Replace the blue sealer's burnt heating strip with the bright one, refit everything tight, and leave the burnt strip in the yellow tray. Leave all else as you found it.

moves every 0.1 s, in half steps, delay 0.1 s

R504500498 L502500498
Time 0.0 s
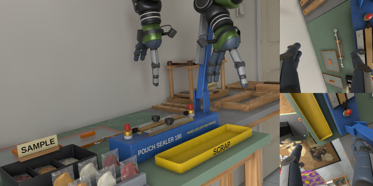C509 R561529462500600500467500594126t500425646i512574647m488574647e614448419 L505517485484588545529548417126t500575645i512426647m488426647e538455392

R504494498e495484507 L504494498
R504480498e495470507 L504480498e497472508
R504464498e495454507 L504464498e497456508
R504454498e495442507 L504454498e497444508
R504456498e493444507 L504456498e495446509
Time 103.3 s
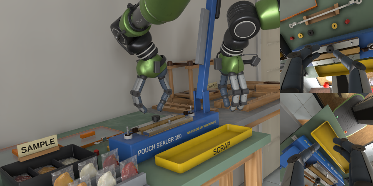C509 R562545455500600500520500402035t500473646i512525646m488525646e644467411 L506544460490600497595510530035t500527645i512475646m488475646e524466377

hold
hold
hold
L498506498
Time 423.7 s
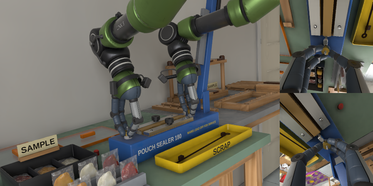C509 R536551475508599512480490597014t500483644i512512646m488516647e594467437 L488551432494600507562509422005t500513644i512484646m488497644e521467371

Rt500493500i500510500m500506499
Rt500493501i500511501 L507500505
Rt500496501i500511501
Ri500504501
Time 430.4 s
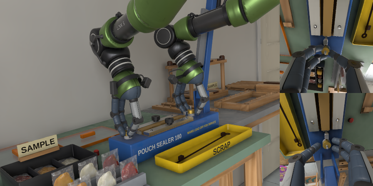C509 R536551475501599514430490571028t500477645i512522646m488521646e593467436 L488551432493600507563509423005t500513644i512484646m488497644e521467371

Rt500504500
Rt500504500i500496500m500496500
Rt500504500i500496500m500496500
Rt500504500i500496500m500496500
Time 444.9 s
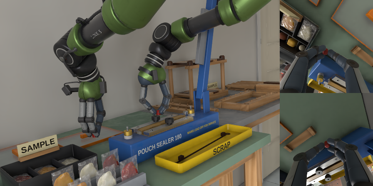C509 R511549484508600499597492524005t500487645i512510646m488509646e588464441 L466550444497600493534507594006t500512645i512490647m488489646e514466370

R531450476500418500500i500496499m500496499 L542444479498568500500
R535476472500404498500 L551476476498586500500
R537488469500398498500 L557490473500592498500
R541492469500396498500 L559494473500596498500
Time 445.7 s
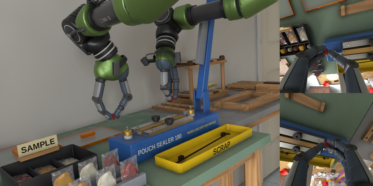C509 R522539477505600507534492594005t500487645i512510647m488509647e593466438 L480540437492600497593508536006t500512645i512490647m488489646e521468365

R581504486504404501500 L553500475500584500500
R569520488502424500500 L542516479500566500500
R549532492498446496500 L530530484500546500500
R528532495 L517530492498526500500
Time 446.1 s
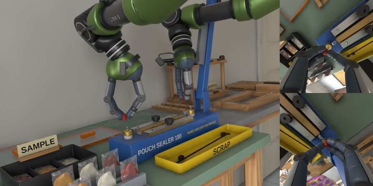C509 R534540475500599510486490599005t500487645i512510647m488509647e598468435 L488540434492600501599508494006t500512645i512490647m488489646e523469364

R514522496498486496500
L502510500
hold
R502502498
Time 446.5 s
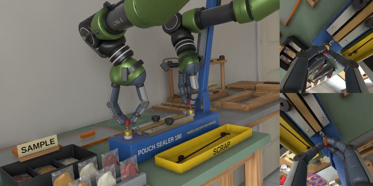C509 R536544475502600509477492597005t500487645i512510647m488509647e598468435 L489543433492600501599508486006t500512645i512490647m488489646e523469364

R502502498500500500500
hold
R500502500
R500502502 L500504500
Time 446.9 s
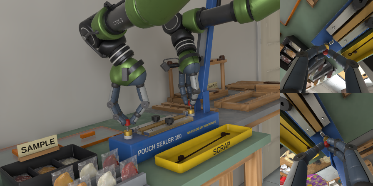C509 R536544474502600509477492597005t500487645i512510647m488509647e598468435 L490543433492600501599508486006t500512645i512490647m488489646e523469364

R500504504 L498506500
R500506502 L498508500
R502508500 L500508500
R502510500 L502510500
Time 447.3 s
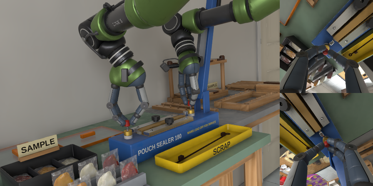C509 R536544475502600509477492597005t500487645i512510647m488509647e598468435 L489544433492600501599508486006t500512645i512490647m488489646e523469365

R502510500 L502510500
hold
hold
hold
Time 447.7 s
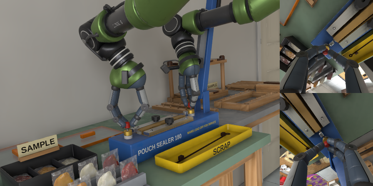C509 R536545475502600509477492597005t500487645i512510647m488509647e597468436 L489545433492600501599508486006t500512645i512490647m488489646e523469365

R500502498
Ri500496498m500497499
hold
hold
R502506498 L502506498
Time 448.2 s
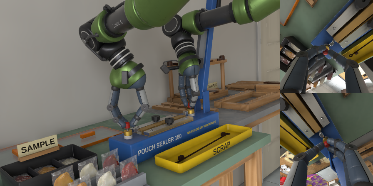C509 R536545475502600509477492597005t500487645i512510646m488509647e597468436 L489545433492600501599508486006t500512645i512490647m488489646e523469365

R502508500 L502508498
hold
hold
hold
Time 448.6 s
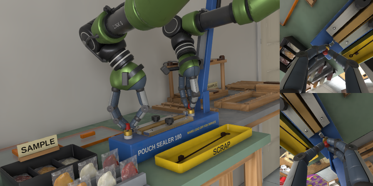C509 R536546475502600509477492597005t500487645i512510646m488509647e597468436 L489546433492600501599508486006t500512645i512490647m488489646e523469365

R502502498
hold
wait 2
Rt500503499i500497499m500498500 Lt500497499m500502500
Rt500501500i500499500m500499500 Lt500499500i500501500m500501500
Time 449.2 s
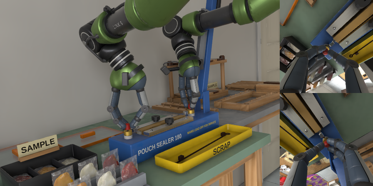C509 R536546475502600509477492597005t500487645i512510646m488509647e597468436 L489546433492600501599508486006t500512645i512490647m488489646e523469365

Rt500499500i500501500m500501500 Lt500501500i500499500m500499500
Rt500498500i500502500m500502500 Lt500502500i500498500m500498500
Rt500497500i500503500m500504500 Lt500504500i500496500m500496500
Rt500496500i500505500m500505500 L500502500t500505500i500495500m500495500
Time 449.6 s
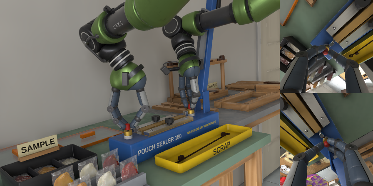C509 R536546475502600509477492597008t500486645i512511647m488510647e597468436 L489546433492600501599508486008t500513645i512489647m488487647e523469365

Rt500493500i500508500m500510499 Lt500507500i500491500m500493500
Rt500495500m500508500 Li500493500m500495500
hold
Rm500502500
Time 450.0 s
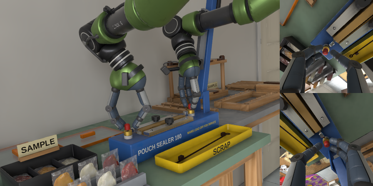C509 R536546475502600509477492597021t500480645i512518647m488518646e597468436 L489546433492600501599508486021t500519645i512482647m488481647e523469365

L502500498
R500492500 L502492498
R500482500500498500500 L500482498
R499470504506494501500 L494472499
